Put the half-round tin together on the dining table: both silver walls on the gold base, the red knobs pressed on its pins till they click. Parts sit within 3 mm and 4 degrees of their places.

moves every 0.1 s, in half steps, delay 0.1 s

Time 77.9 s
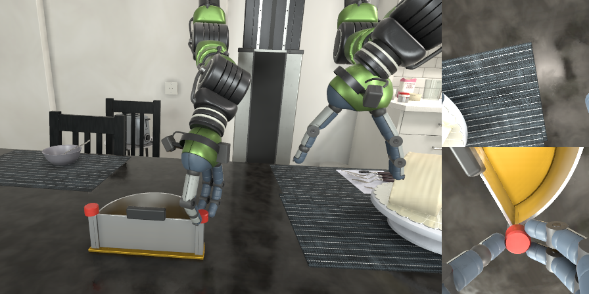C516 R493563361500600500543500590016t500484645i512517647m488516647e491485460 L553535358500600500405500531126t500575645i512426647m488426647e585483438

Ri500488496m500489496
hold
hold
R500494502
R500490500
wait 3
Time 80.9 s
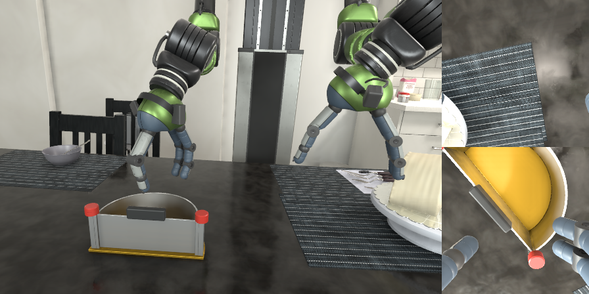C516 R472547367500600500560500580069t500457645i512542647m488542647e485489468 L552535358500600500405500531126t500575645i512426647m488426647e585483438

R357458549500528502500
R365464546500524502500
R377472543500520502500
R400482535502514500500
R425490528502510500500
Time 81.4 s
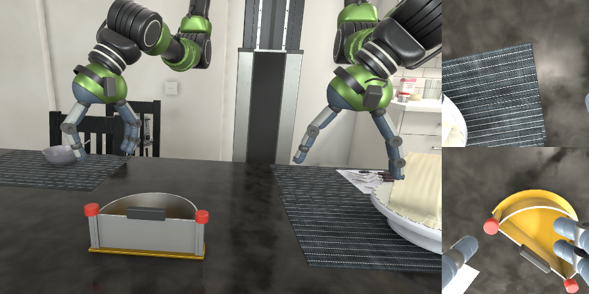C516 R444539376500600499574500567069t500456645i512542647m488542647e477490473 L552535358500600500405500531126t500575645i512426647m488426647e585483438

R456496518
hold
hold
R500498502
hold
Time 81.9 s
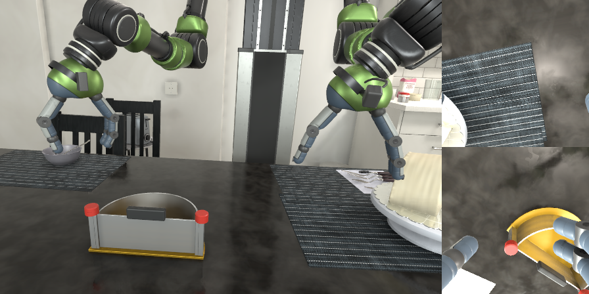C516 R434538380500600500577500564069t500456645i512542647m488542647e474490473 L552535358500600500405500531126t500575645i512426647m488426647e585483438

hold
hold
hold
hold
hold
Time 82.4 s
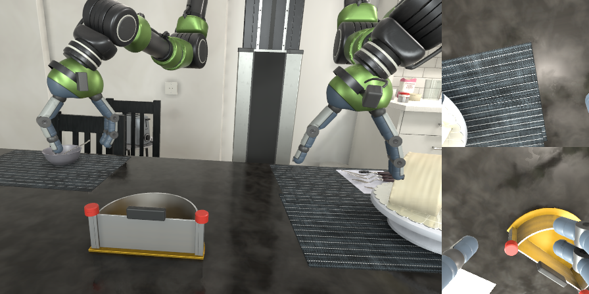C516 R434538380500600500577500564069t500456645i512542647m488542647e474490473 L552535358500600500405500531126t500575645i512426647m488426647e585483438

hold
hold
hold
hold
hold
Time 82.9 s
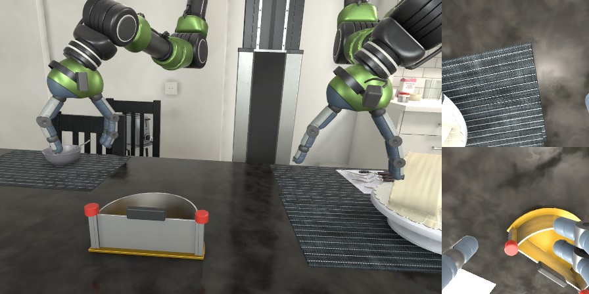C516 R434538380500600500577500564069t500456645i512542647m488542647e474490473 L552535358500600500405500531126t500575645i512426647m488426647e585483438

done
